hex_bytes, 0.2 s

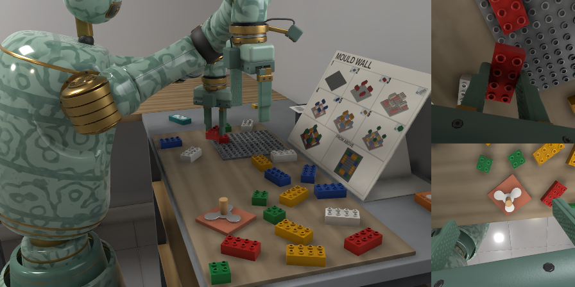R 57 221 807, 0 100 0, 35 0 -94, 110. L -13 385 1177, -2 100 0, 90 2 -43, 30. Base. Camera 459, -1 34 94, 100 3 0

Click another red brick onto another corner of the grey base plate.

8008008008008008000007EC8CA8037FE8029BEFC9800800800
